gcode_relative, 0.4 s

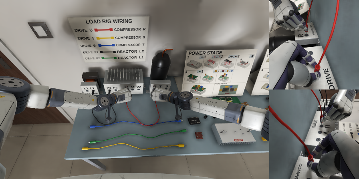R 597 -128 56, 76 9 -64, -5 99 9, 1, tips 14 35 124, 16 58 126, 6 44 66, -10 42 59, -22 40 54. L 593 53 56, 77 -2 -64, -4 100 -8, 1, tips 13 -36 124, 16 -59 125, 7 -44 66, -10 -42 59, -21 -41 53. Base. Head 0 52. Camera 125 0 707, 61 0 -79, 0 -100 0

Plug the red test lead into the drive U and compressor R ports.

T1 G91 G1 X8.7 Y0.3 Z-0.6 A0.0 B0.3 C0.2 S0.0
T2 G91 G1 X9.2 Y0.2 Z-0.2 A0.0 B0.0 C0.0 S0.4
